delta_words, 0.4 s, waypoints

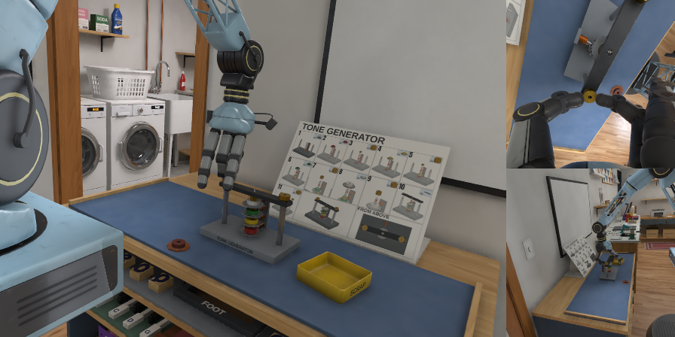R -37 260 869, -2 99 -12, -21 -12 -97, 18, tips 0 -23 158, 30 108 170, 0 18 161, -30 94 176. Camera 411, 2 26 97, 100 -9 0

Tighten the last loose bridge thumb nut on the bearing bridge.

R right 1 away 1 cw 17 close 1t500499500i500501500m500500500r500500500
